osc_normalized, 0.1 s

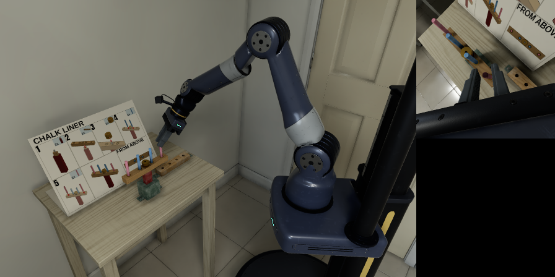R 576 -162 203, 54 23 -81, 38 -93 -1, 22. Base. Camera 333 759 813, 6 -84 -54, -100 -7 0

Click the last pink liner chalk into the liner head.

[-0.047, -0.019, 0.091, 0.000, 0.000, 0.000, -0.09, 0.000, 0.000, 0.000]
